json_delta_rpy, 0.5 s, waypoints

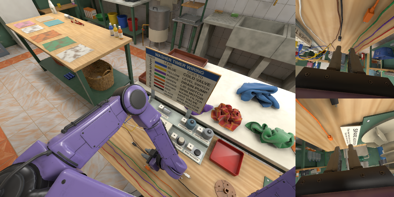R 162 -437 90, -24 -69 -69, 94 -33 0, 21. L 330 103 92, 24 69 -68, -95 33 0, 21. Base. Camera 124 23 800, 62 21 -76, 32 -95 0

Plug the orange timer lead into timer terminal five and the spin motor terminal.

{"right": {"position": {"x": -71.6, "y": -42.7, "z": -20.0}, "rotation": {"roll": -0.3, "pitch": 0.0, "yaw": 0.1}}, "left": {"position": {"x": -46.1, "y": -32.4, "z": -21.4}, "rotation": {"roll": -0.2, "pitch": 0.1, "yaw": 0.0}}, "base": {"forward": -0.1, "left": 0.0, "turn_left": 0.1}}
